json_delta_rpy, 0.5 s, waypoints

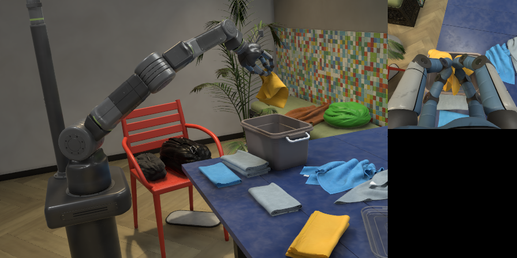R 752 148 1123, 72 14 -68, -34 -78 -53, 5, tips 0 -11 143, 10 0 143, 2 10 142, -7 -2 141. Camera 44 -1432 1400, 23 93 -27, 96 -26 -10

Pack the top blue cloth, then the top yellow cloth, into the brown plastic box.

{"arm": {"position": {"x": 16.5, "y": 2.2, "z": -198.0}, "rotation": {"roll": -0.2, "pitch": 13.6, "yaw": 1.6}, "grip": 0.00, "thumb": {"thumb_x": 0.0, "thumb_y": 24.2, "thumb_z": -17.9}, "index": {"index_x": -33.7, "index_y": 0.1, "index_z": -28.7}, "middle": {"middle_x": -1.8, "middle_y": -32.4, "middle_z": -26.7}, "ring": {"ring_x": 29.3, "ring_y": 1.3, "ring_z": -24.6}}}
